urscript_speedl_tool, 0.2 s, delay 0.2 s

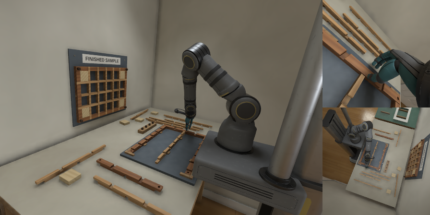R 208 387 954, -5 100 3, 45 0 89, 26, tips 13 20 105, 20 59 105, 6 59 105. Base. Camera 1236, 2 27 96, 100 -9 0

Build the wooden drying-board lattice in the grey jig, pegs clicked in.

speedl(in_tool([0.080, 0.215, 0.009, 0.01, -0.10, 0.00]), a=5)
rq_move(174)
set_thumb([0.000, 0.000, 0.000])
set_index([0.000, 0.000, 0.000])
set_middle([0.000, 0.000, 0.000])
set_base([0.000, 0.000, 0.00])
